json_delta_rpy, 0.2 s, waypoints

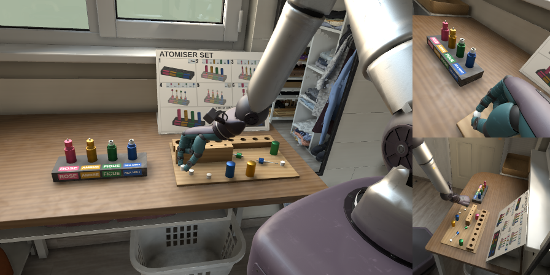R 538 59 54, -4 37 -93, 96 26 7, 1, tips 15 36 125, 16 60 126, 7 45 63, -10 43 56, -22 42 51. Camera -31 339 479, 76 -45 -47, -48 -87 7

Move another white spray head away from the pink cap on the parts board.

{"arm": {"position": {"x": -4.0, "y": -0.4, "z": -23.5}, "rotation": {"roll": -0.6, "pitch": 0.0, "yaw": -2.8}, "grip": 0.00, "thumb": {"thumb_x": 0.7, "thumb_y": 9.8, "thumb_z": -2.8}, "index": {"index_x": 1.5, "index_y": -9.0, "index_z": -2.4}, "middle": {"middle_x": -0.1, "middle_y": -1.0, "middle_z": 1.1}, "ring": {"ring_x": -0.2, "ring_y": 0.4, "ring_z": -0.2}, "little": {"little_x": 0.4, "little_y": 0.0, "little_z": 0.0}}}
